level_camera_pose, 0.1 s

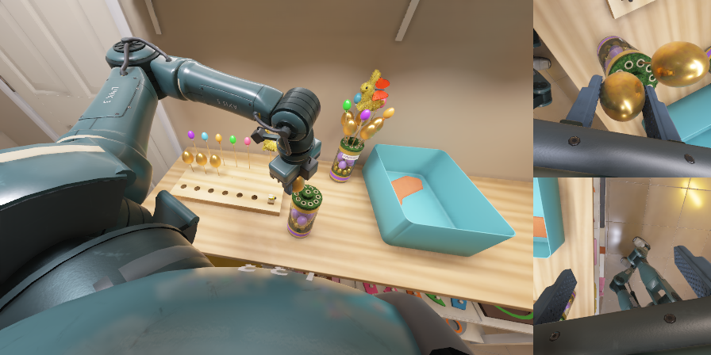R 530 115 -5, 0 100 -1, 15 -1 -99, 110. L 73 330 302, 14 97 21, 70 -25 67, 44. Base. Head 37 46. Camera 600, 0 72 70, 100 0 0
R633529249500600499515499401110 L518583325514597521570475567044 B500500500 E500500

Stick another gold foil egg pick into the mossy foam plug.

L518583325514597521570475567059
